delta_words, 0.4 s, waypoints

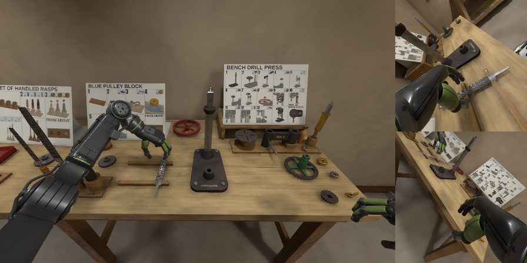R 415 399 168, -13 97 21, -50 -25 83, 48, tips 15 16 124, 24 78 125, 6 79 125, -10 41 65, -21 39 60. L -164 437 459, 0 100 0, -100 0 -2, 48, tips 15 -16 124, 24 -78 125, 6 -78 126, -10 -40 66, -22 -39 60. Base. Camera 515, 0 57 82, 100 0 0

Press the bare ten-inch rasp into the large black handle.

R right 0 tipaway 0 open 1t500500500r500500500l501500500 L right 5 down 20 tipaway 0 close 8t500496500i500503500m500503499r500500500l500501499 B500500500
